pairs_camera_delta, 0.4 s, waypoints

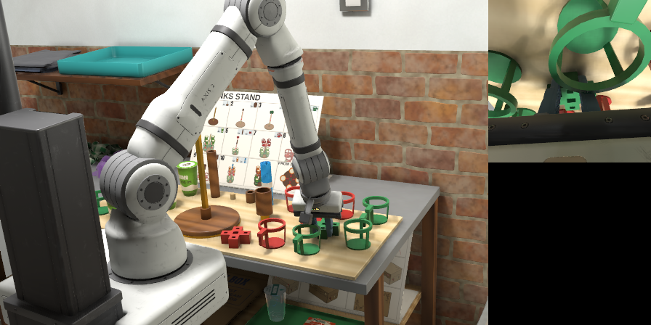R 191 166 1586, 19 71 67, -95 -3 30, 24. Camera 714, -8 -94 -32

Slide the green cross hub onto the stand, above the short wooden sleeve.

position x=+0 y=-5 z=-2 rotation rx=+0.0 ry=+0.1 rz=-0.1 grip=-7
